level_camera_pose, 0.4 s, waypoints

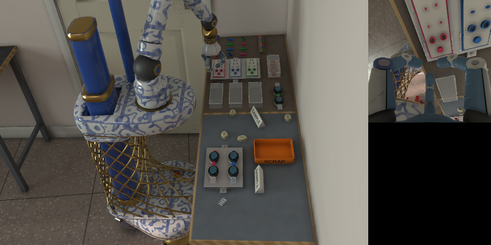R 7 1212 1728, 0 100 -1, 62 -1 -79, 30, tips 0 -23 132, 20 11 133, -19 11 133. Base. Camera 2035, -7 67 74, 99 11 0
R502803682500600499562499421030t500500500i500500500m500500500 B500500500

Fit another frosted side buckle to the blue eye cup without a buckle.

R504803719500600499557500418030
